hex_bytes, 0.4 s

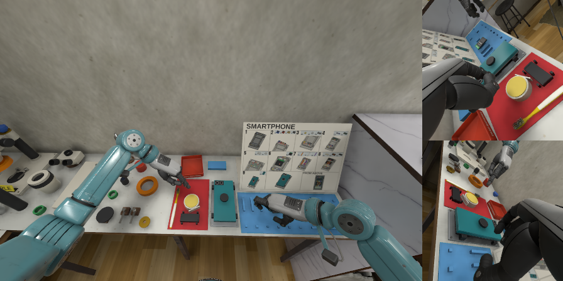R 177 526 203, -20 97 14, -79 -24 56, 25, tips 16 19 106, 17 74 108, 6 43 74. L -143 535 325, 0 100 0, -100 0 8, 0, tips 33 -78 95, 28 -106 124, 5 -40 64. Base. Camera 646, 0 70 72, 100 0 0

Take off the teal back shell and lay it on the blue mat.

7EB9BA9078BF792B30BE4800800800800800800800800800800800800800800800FFF800800800800800800800800800800800800
